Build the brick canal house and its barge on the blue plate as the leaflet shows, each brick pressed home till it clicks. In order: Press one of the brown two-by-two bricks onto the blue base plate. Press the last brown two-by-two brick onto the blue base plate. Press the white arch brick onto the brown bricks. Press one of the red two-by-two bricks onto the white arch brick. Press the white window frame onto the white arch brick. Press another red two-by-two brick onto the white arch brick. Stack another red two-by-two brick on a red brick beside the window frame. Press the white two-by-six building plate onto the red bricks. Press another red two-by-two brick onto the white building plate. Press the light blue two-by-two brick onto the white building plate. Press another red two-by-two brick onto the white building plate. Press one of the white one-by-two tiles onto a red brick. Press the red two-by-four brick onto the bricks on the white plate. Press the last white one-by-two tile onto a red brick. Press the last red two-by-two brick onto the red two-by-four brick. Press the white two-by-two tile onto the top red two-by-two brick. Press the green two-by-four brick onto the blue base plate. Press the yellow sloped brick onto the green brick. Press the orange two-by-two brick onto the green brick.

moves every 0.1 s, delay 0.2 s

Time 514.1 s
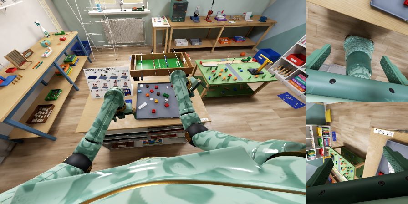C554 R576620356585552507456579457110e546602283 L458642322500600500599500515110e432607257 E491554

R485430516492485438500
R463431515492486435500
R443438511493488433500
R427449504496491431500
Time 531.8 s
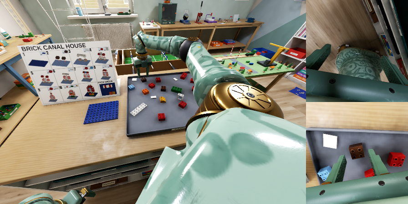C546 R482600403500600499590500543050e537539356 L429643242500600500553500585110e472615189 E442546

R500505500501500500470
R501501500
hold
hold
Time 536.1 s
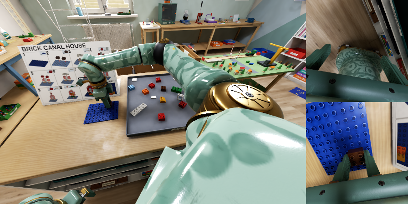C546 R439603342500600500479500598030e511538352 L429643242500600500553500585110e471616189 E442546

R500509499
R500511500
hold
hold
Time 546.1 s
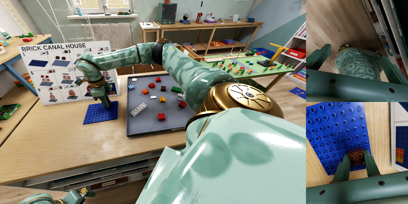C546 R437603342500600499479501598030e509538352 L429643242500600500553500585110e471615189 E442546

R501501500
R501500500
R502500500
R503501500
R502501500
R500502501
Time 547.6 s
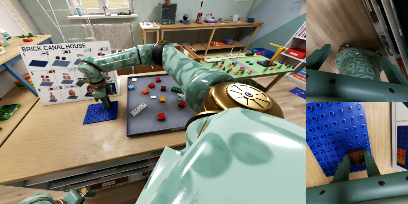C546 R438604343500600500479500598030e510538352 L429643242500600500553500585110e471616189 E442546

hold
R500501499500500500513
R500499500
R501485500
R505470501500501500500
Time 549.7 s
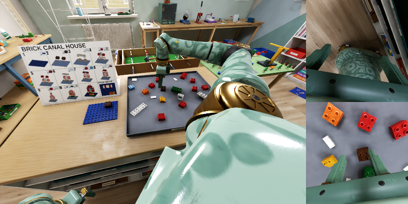C546 R512595376500600500515501599049e577540344 L429643242500600501553500585110e471615189 E442546

hold
hold
R500500499
Le494501496
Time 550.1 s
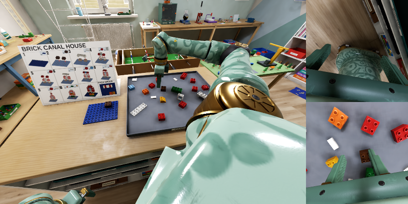C546 R508592375499600500513500599049e575539345 L429643242500600500553500585110e471615189 E442546

Le487501490
Le477501484
Le466500479
Le460498477
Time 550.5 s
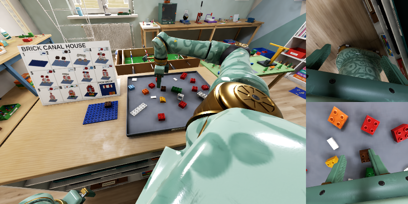C546 R508592374499600500512500599049e575539345 L429643242500600500553500585110e466616186 E442546

Le458494478
L500499500e457490480
Le457487482
Le459484485
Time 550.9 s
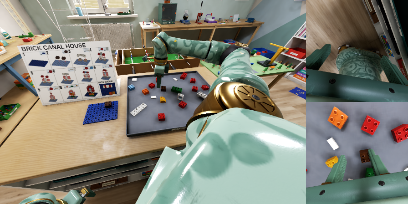C546 R508592374499600500512500599049e575539345 L429643242499600500553500585110e449614177 E442546

L500499499e460482487
Le462480490
R504503501 L495500492e470482485
R511508505500501500500 L487500478
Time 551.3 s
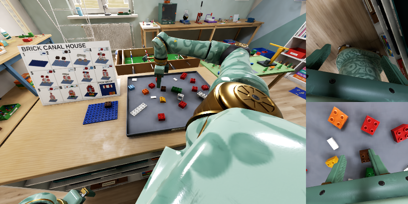C546 R508592374499600500512500599049e575539345 L429643242499600500553500585110e436609172 E442546

R516514507500502500500 L479499465
R518518507501503500500 L473499456
R514515505 L471499453
L471499452
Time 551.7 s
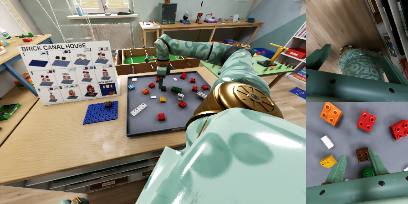C546 R512597377500600500514501599049e578540343 L422643232500600501553499585110e427601157 E442546

R502501500 L478500464
L489500482
hold
hold
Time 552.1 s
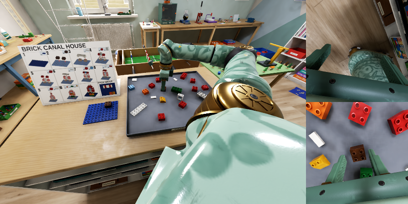C546 R515600378499600500516500599049e580540343 L412643215500600501554499584110e427594143 E442546

hold
R501507501500500499500
R502515502
R502513501
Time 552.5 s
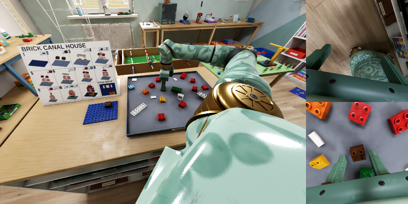C546 R515600378500600500516500599049e580540342 L412643214500600501554499584110e427594143 E442546

R501506500500500500470
hold
hold
hold
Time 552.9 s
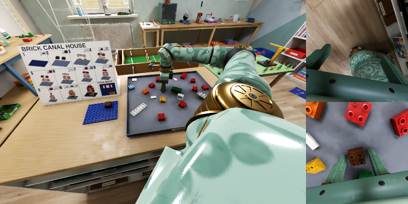C546 R516605378501600500516500599031e579540343 L412643214500600501554499584110e427594143 E442546

hold
hold
R494486497500499500500
R485473493
R468471486500497500500
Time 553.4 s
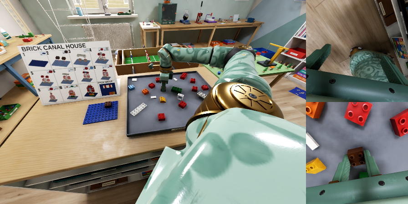C546 R515603378500600500515500599031e579540343 L412643214500600501554500584110e426594143 E442546

R453476481500495500500
R444483478500493500500
R443488476499493500500
R442493476499493500500e451489517
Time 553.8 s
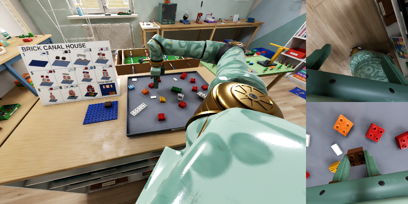C546 R497593371501600500508499600031e567538349 L412643214500600501554500584110e427594143 E442546

R441496476500493501500
R441497476501493501500
R441499475500493501500
R441502476500493501500
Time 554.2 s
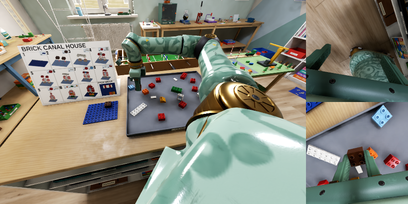C546 R472591360501600500498500600031e545534355 L412643214500600501554500584110e427594143 E442546

R442504476500493501500
R442505476500493501500
R441507476500493501500
R442511477500493501500
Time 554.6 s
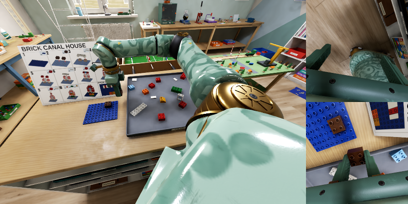C546 R448592350501600500488500599031e520533355 L412643214500600501554500584110e427594143 E442546

R444514478501494501500
R456519483501496501500
R471521488
R486518495 L500499500
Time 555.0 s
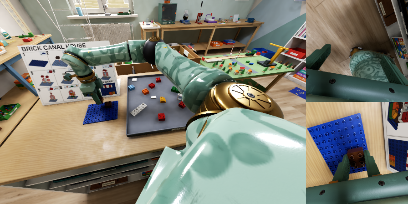C546 R425598340502600500480500598031e497536346 L412643214500600501554500584110e427594143 E442546

R496512499
R500506501
hold
hold
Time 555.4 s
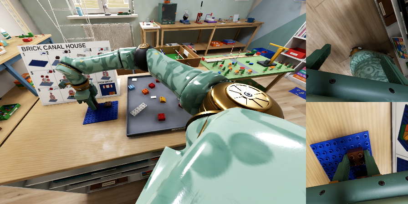C546 R421604339500600500479500598031e493540344 L412643214500600501554500584110e426594143 E442546

R503501502500500501500
R504502502
R505503502
R504504501
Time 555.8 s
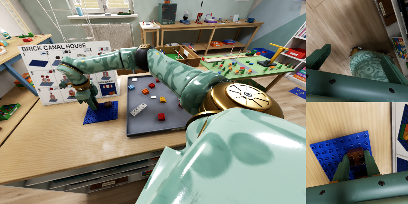C546 R422604339499600500479500598031e495540345 L412643214500600501554499584110e426594143 E442546

R503504501500500500500
R501505502
R501507501
R501509501
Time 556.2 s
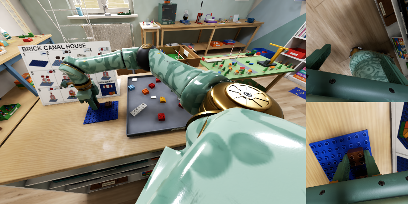C546 R422604339499600499479500598031e495540346 L411643215500600501554499584110e426594143 E442546

R501511501
R501513501
hold
hold
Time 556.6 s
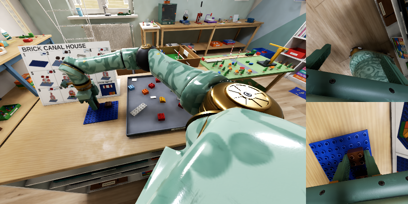C546 R422604340499600500479500598031e495540346 L411643215500600501554499584110e426594144 E442546

R501511501
R501509501
R501508501
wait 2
R501503501
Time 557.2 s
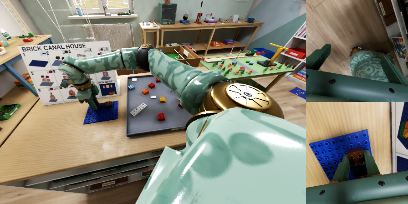C546 R422604339499600500479500598031e495540345 L411643215500600501554499584110e426594144 E442546

R501500501
hold
R501500500
R502501500
R502501501
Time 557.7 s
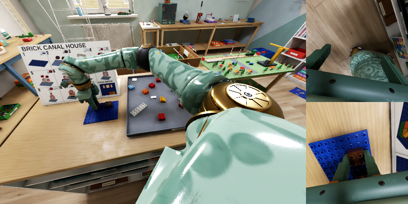C546 R423604339499600500479500598031e496540345 L412643214500600501554499584110e426594143 E442546

R502502500
R500501499
R500504499
R500507500
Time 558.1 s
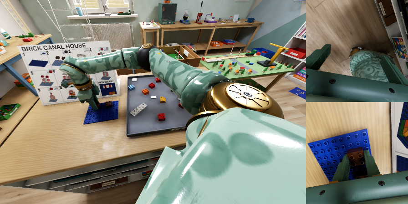C546 R423604339499600500479500598031e496540346 L411643214500600501554500584110e426594143 E442546

R500509500
R500509501
R500509501
R500508500
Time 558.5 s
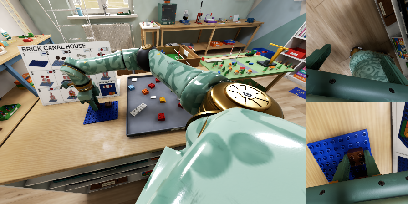C546 R423605339499600500479500598031e495540346 L411643215500600501554499584110e426594143 E442546

R500505500500500500500
R500503500
R500502500
hold
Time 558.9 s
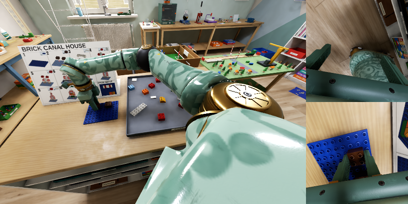C546 R423605339499600499479500598031e495540345 L412643214500600501554499584110e426594143 E442546

hold
R500502500500500500513
R500499500
R500486500
R505471501
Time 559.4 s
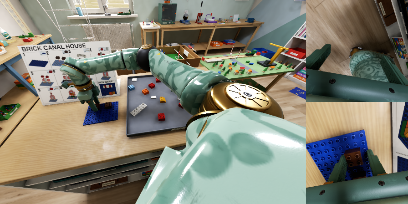C546 R423605339500600499479501598044e496540345 L412643214500600501554499584110e427594143 E442546

R526471505500503501500
R549481511500506500506
R562489514499509500500
R563492513499512500500
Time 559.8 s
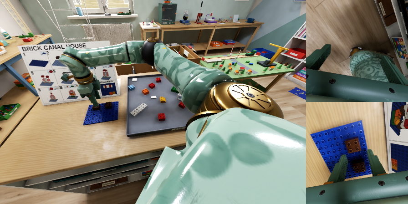C546 R433595342499600500483500599050e506535351 L412643214500600501554499584110e427594143 E442546

R563494511500514499500
R564494511500515498500
R564495511499516499500
R565495510499516499500
